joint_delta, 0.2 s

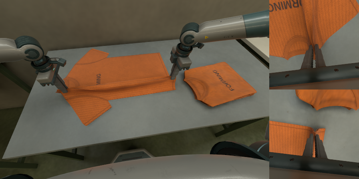R joints 105 51 -121 115 -89 69 -30, 542 -293 876, 0 0 -100, -100 -2 0, 7. L joints 105 54 -120 116 90 -70 -30, 534 315 875, 0 0 -100, -100 -2 0, 8. Torso joints 680. Base. Head -8 55. Camera 127 -10 1394, 56 -8 -82, -14 -99 0

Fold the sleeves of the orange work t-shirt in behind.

R524482512458542526470500 L526483512460542477466501 T501 B500500500
